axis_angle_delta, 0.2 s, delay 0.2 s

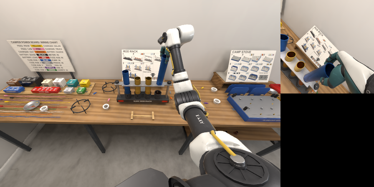R 591 -503 458, 15 -6 -99, 96 -24 16, 42, tips 15 14 124, 24 70 125, 6 72 125, -10 39 58, -22 42 51. Base. Head -28 42. Camera 67 -45 763, 65 -35 -67, -47 -88 0

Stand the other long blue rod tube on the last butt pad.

position: 2.0 -0.6 -0.6; rotation: 0.26 0.96 0.02 6.2; gripper: 2.7; thumb: 0.1 2.3 -0.4; index: -0.1 -1.1 -0.3; middle: 0.0 -1.1 -0.4; ring: 0.0 0.0 0.0; little: 0.0 0.0 0.0
base: 0.0 0.0 0.0
